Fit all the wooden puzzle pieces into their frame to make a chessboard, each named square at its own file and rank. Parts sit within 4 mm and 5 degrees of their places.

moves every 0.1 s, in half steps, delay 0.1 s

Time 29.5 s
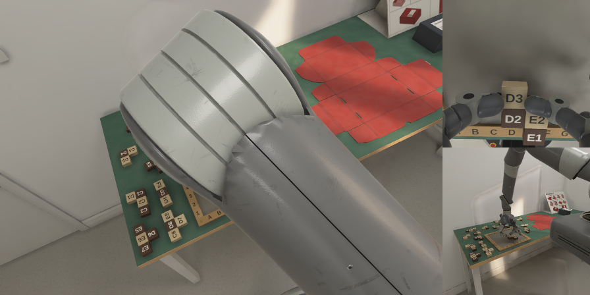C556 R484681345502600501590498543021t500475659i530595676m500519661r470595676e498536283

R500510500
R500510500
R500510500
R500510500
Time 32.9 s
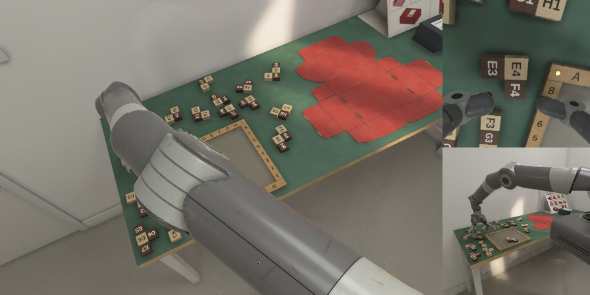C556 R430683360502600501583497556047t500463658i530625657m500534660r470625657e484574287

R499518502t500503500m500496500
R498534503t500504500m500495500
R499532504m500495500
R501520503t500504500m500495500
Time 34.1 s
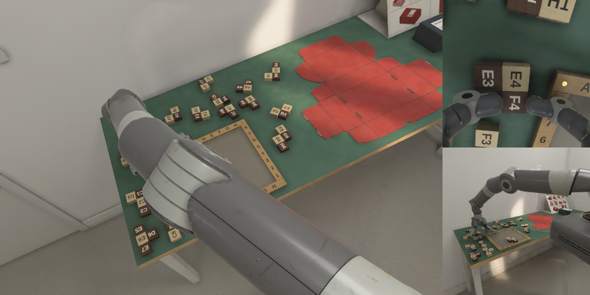C556 R430689361502600501583498556023t500474659i530625657m500520660r470625657e484580289

Rt500501499m500498499
R500498500t500503497i500497503m500494496r500497503
R500490500t500506496i500493506m500490494r500493506
R500478500i500493506m500489494r500493506
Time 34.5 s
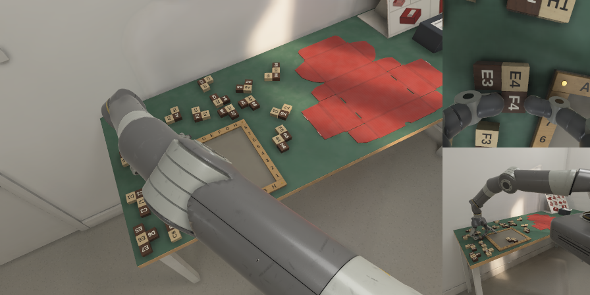C556 R430689361502600501583498556021t500474658i530623658m500519660r470623658e484580289

R501466498t500508497i500492506m500488495r500492506
R504460501500496500500i500492506m500488494r500492506
R524460499500484500500i500492506r500492506
R546466499500470500500t500508496i500492505r500492505
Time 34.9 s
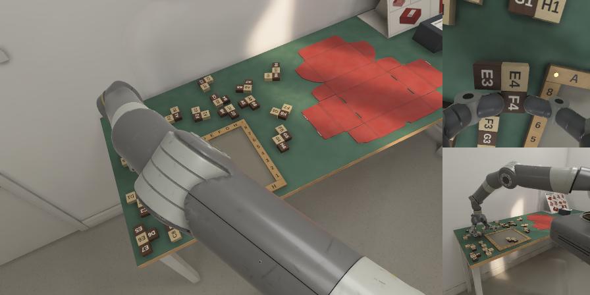C556 R431681361502600502581498558021t500474659i530614666m500519660r470614666e484574288

R556474498500464500500i500492505r500492505
R559484498501464498500i500493504r500493504
R559492498499464497500i500492504r500492504
R558498499498464499500
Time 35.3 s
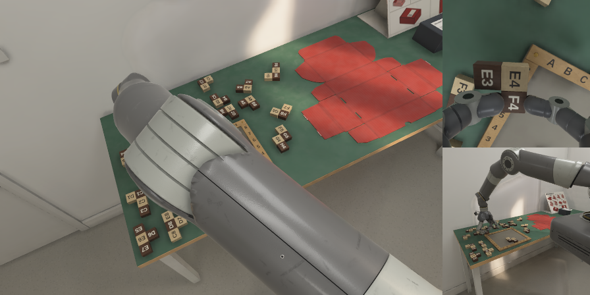C556 R443677360501600503562497578021t500474659i530605672m500519660r470605672e488559287

R558500499500464500500i500494503r500494503
R556498498500464500500i500494503r500494503
R556498498498464499500
R558500499498464499500
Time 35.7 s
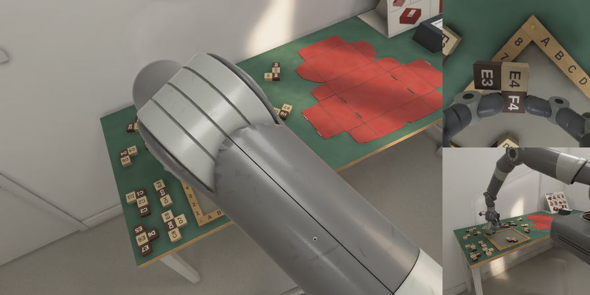C556 R456676360500600503537497593021t500474659i530597676m500519660r470597676e494549289

R558500499498464499500
R556498498500464500500
R559498498501464498500
R558500499498466499500
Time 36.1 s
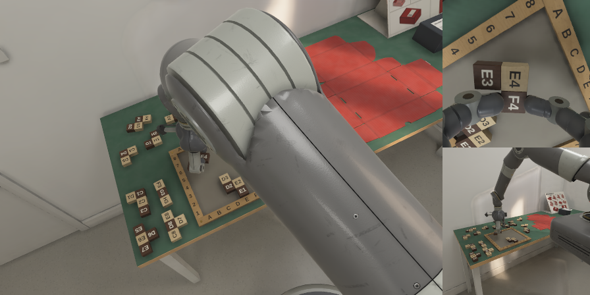C556 R467677360500600503513497599021t500474659i530595676m500519660r470595676e502542292

R556502498498466499500
R558504499500464500500
R556508498500464500500
R556514498498464499500
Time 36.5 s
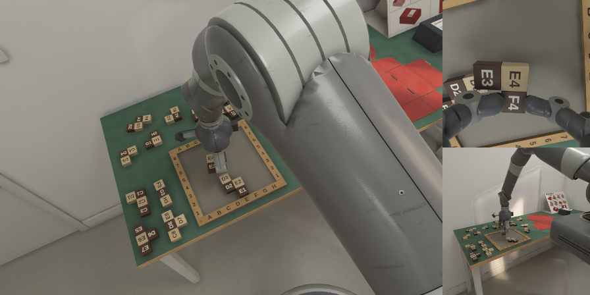C556 R482677360499600503481497598021t500474659i530595676m500519660r470595676e511537296

R553518499498466499500
R546516499500472500500
R527510499500484500500
R510502499
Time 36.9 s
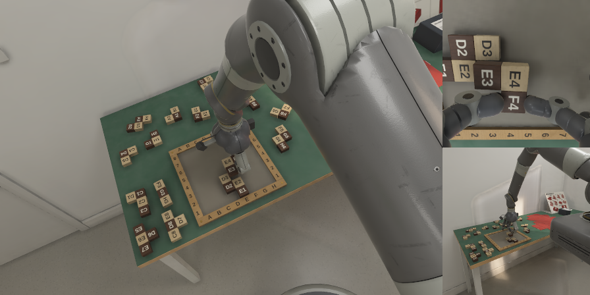C556 R492681359499600502458497591021t500474659i530595676m500519660r470595676e519536300

R501500498500500500500
hold
hold
R499500502
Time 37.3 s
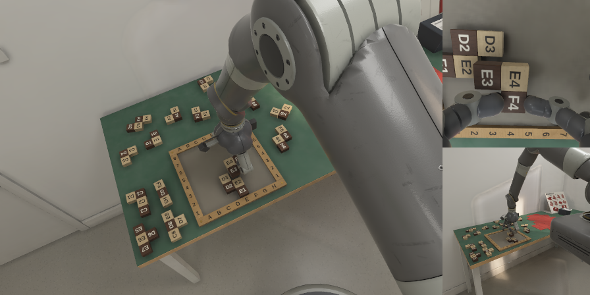C556 R493681359499600502458497590021t500474659i530595676m500519660r470595676e520535301

R497504501496500499500
R500508500494500498500
R500512500
R500512500
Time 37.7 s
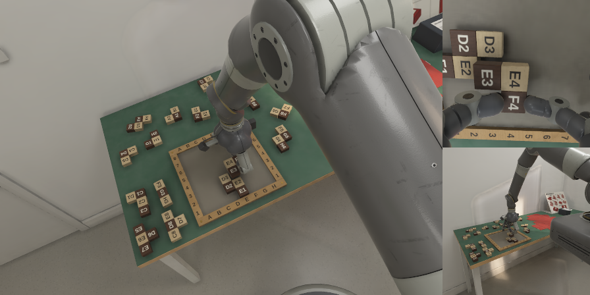C556 R493682359500600500458500591021t500474659i530595676m500519660r470595676e520537302

R498510499
R500510500
R500510500
R500510500
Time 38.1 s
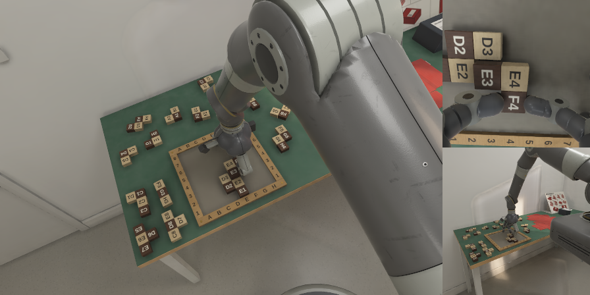C556 R493685359500600500458500591021t500474659i530595676m500519660r470595676e519539303

R500512500
R499510497
R498504496
R499500494500498500500
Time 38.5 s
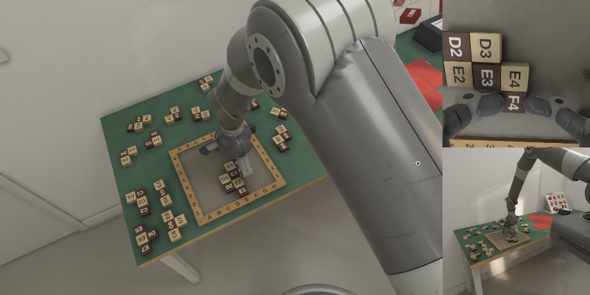C556 R492687359500600500458500591021t500474659i530595676m500519660r470595676e519541304

hold
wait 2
R500502500t500504498m500494497
Rt500499500m500499500
R500502500t500498500m500502500
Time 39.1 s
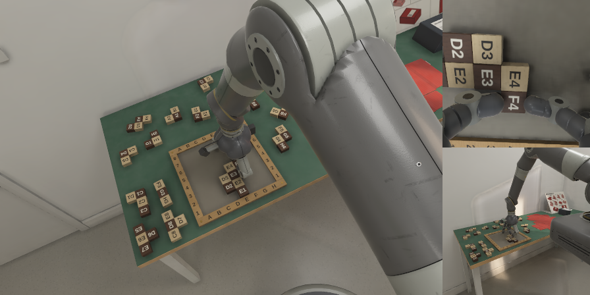C556 R492687359500600500457500590021t500474659i530595676m500519660r470595676e519540303

R500500500t500497500m500503500
R500486500t500496500m500505500
R497470498497498501500t500493500i500506497m500510500r500506497
R476466489500486500500t500490500i500517491m500513500r500517490
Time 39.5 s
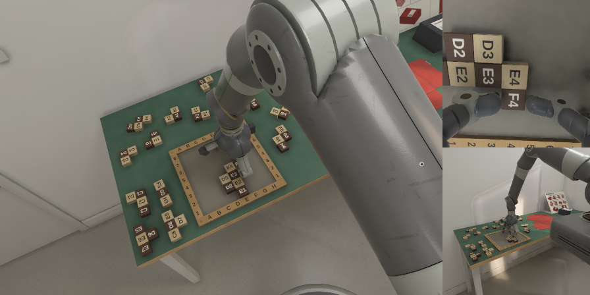C556 R492685359499600500457500590028t500471659i530595676m500522660r470595676e519539303

R450470482500470500500t500493500i500521487r500523486
R418480468500452500500i500520487r500519488
R396488461500440500500i500513490r500513490
R388494456501434498500i500509493r500507494
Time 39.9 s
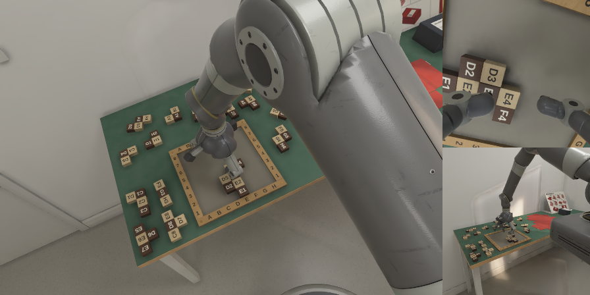C556 R478679353499600500433500574047t500464658i530618663m500534661r470619662e517536299

R386498455502432501500i500505496r500504496
R386502455502434501500t500501500i500503497r500503497
R387502457502434501500e453530484
R386504455501434503500i500501499e455534485
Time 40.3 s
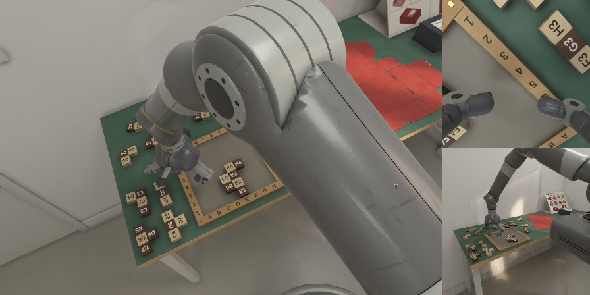C556 R453679343499600500405499530047t500463658i530623658m500534661r470619662e508540296

R390506457501434503500i500504496r500503497
R397510460501438503500r500503497
R405516462501446503500i500504496
R426518471501458503500r500505496
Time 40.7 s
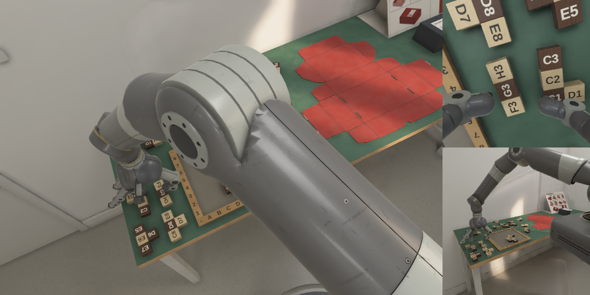C556 R429681333498600499402498481047t500464658i530622659m500534661r470616664e498550293

R449518479500470500500i500504496
R475510491500484500500r500505496
Rr500505496
R502498501501500503500r500504496
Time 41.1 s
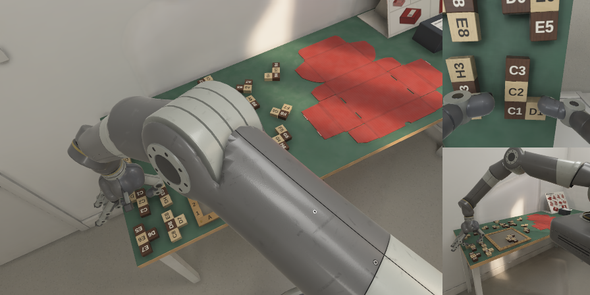C556 R419684329499600499407498462047t500464658i530622659m500534661r470621661e492559291

hold
Rr500504496
R499502502t500503499i500503497m500497499r500504496
R496512502t500504499m500496499r500504496
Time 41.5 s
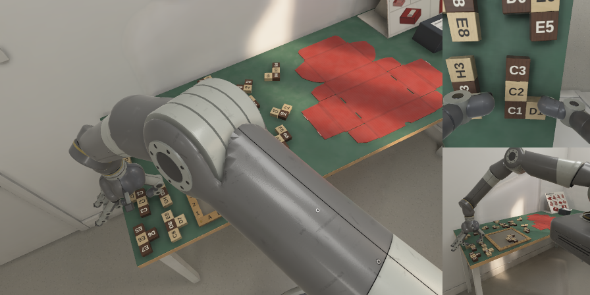C556 R419684329498600499407497462047t500464658i530622659m500534661r470621661e492558291

R496522502m500495500
R499524502t500506500i500503497m500495500
R499518502t500506500m500495500
R500508500m500495500
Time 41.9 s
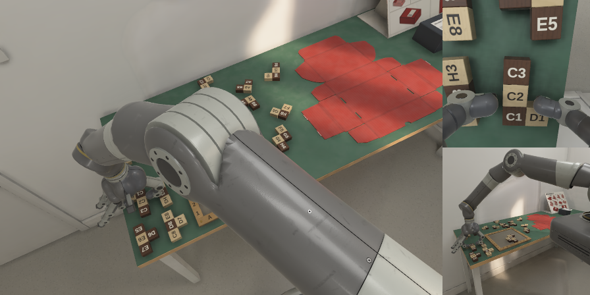C556 R419688330498600499407498462036t500469658i530621660m500529660r470620661e491561292

R501504498t500503500m500495500
Rt500502500m500495500
Rt500503500m500495500
Rt500503500m500495500
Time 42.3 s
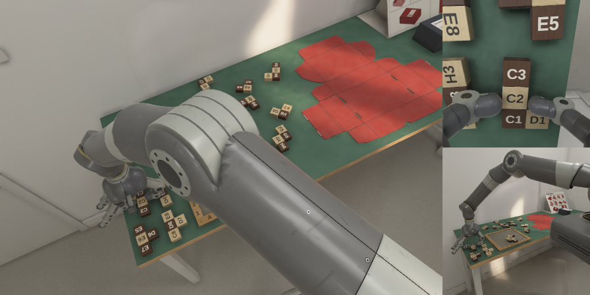C556 R419689330498600499407497462027t500473658i530621661m500523660r470620661e491562292

Rt500504500m500495500
Rt500504500m500495500
Rt500500499m500498499
Rt500503498i500502498m500494497r500503498
R500500500t500505496i500498502m500490494r500498501
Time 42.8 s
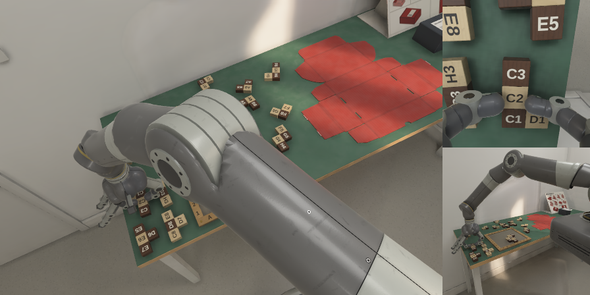C556 R419689330497600499407497462021t500475659i530621661m500520661r470620661e491562292

R500490500t500506496i500494505m500489494r500494505
R502478501t500508496i500492506m500488494r500492506
R502466501i500492506r500492506
R504460501500502500500i500494504r500492506
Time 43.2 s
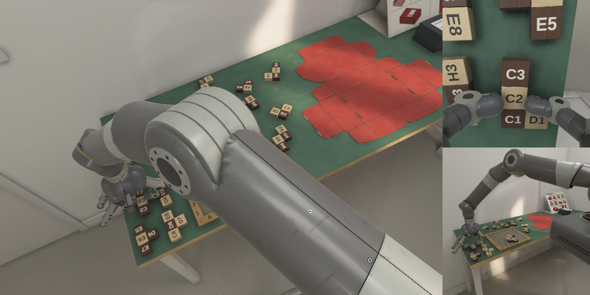C556 R419687330498600499407497462021t500474658i530615665m500519660r470616665e491561292

R525460502500512500500i500495503r500492505
R550464504500522500500
R572472506501528498500i500495503r500498501
R584482507501532498500i500494504r500496502
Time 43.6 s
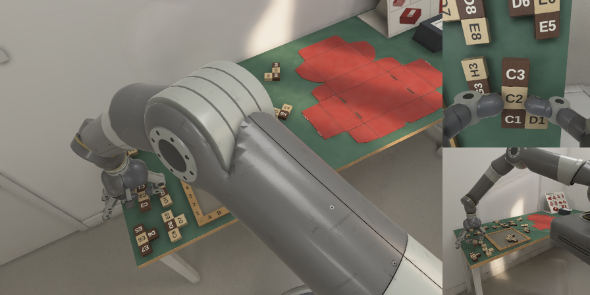C556 R424679330497600500404497471021t500474658i530608670m500519660r470606671e496551291

R587490506499536497500i500494503r500495503
R588496505499536497500
R589498506499536497500
R588498507499534497500i500496502r500498501
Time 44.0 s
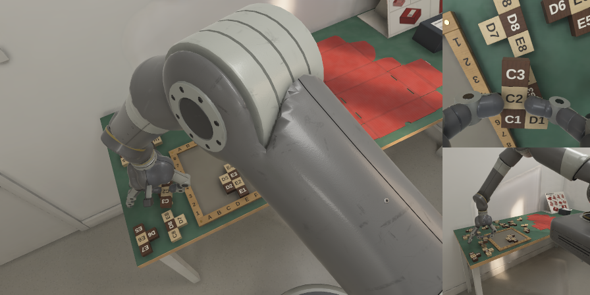C556 R444676332498600501400498497021t500474658i530601674m500519660r470601674e504538291

R588498507499534497500
R587502506499536497500
R587506506501536496500
R585512505501534496500
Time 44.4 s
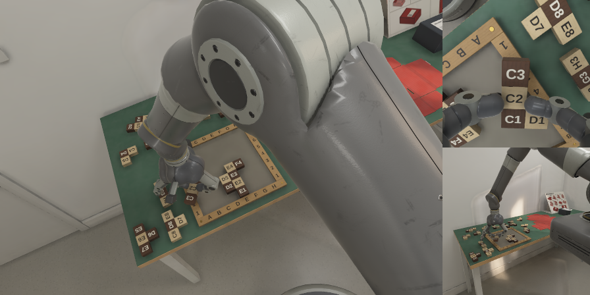C556 R463676334500600502403499525021t500474658i530598675m500519660r470599675e511531290

R571516505499528497500
R553516503499526497500
R529508502501550498500
R507502500502576501500
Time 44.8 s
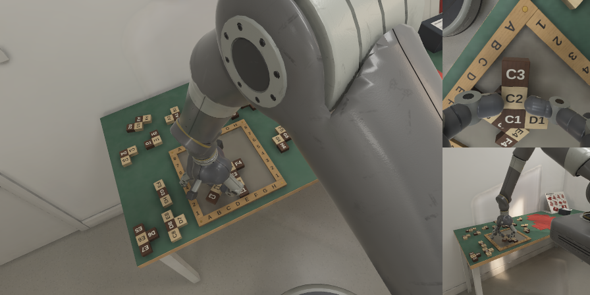C556 R479679335502600501412501547021t500474658i530597676m500519660r470599675e514529291

R500500500502586501500
R500500500503588499500
R500498500503588499500
R498498499502588501500
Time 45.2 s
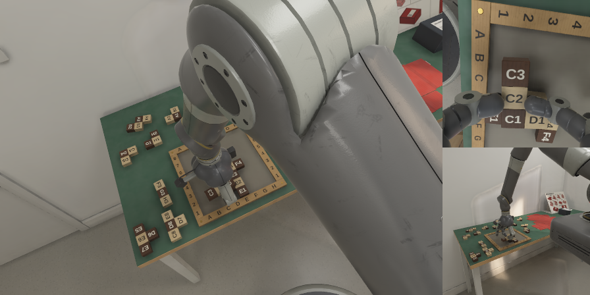C556 R480680335503600501458500591021t500474658i530597676m500519660r470599675e509529287

R500500500503586502500
R500502500503586502500
R501500498502588501500
R500500500502588501500
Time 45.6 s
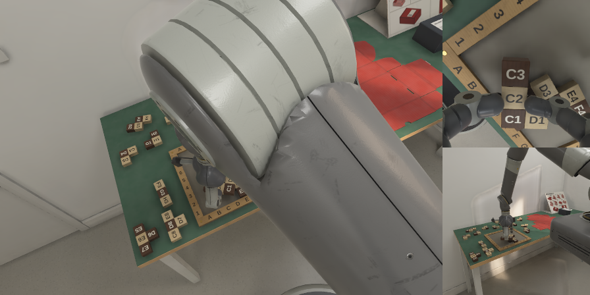C556 R480680335502600501525498597021t500474658i530597676m500519660r470599675e503530282

R500500500503588502500
R500500500504582501500
R500504500503562499500
R500510500500538500500
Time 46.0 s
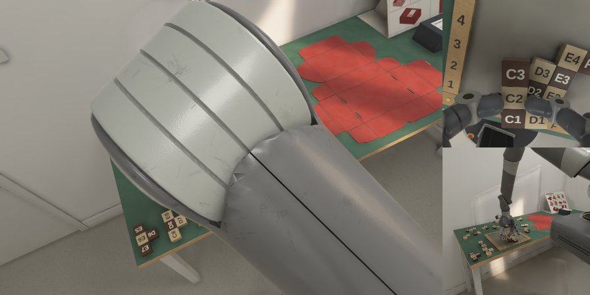C556 R480680335502600502581497559021t500474658i530597676m500519660r470599675e496532276

R500508500500518500500
hold
hold
hold
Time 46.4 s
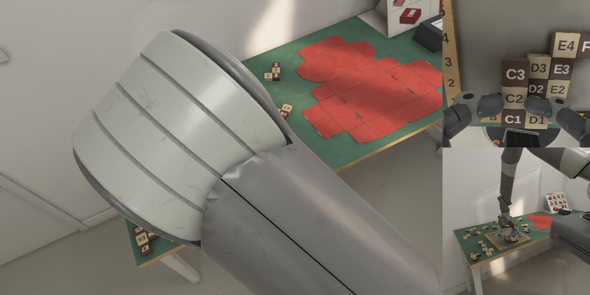C556 R480681335503600501590497543021t500474658i530597676m500519660r470599675e494534275

hold
R500504500499500502500
R501508498496502502500
R500510500
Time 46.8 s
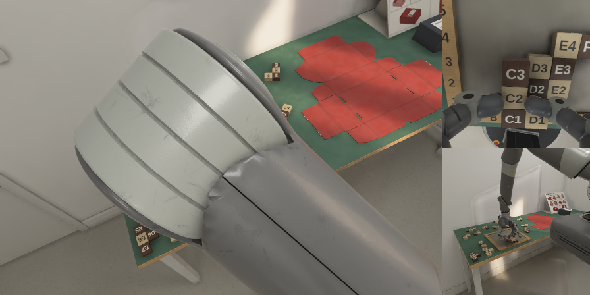C556 R480682335502600501590498543021t500474658i530597676m500519660r470599675e494534275

R500510500
R500510500
R502512501
R501512503
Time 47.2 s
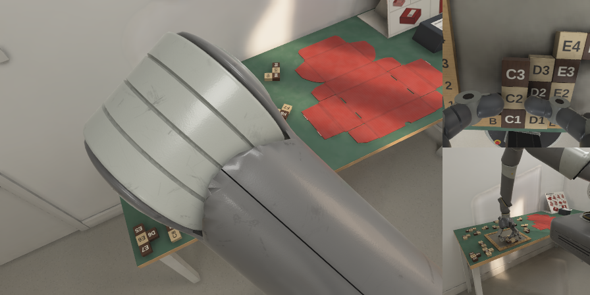C556 R480684335502600500590499543021t500474658i530597676m500519660r470599675e494536277

R500508500
R500506500
hold
R503502499
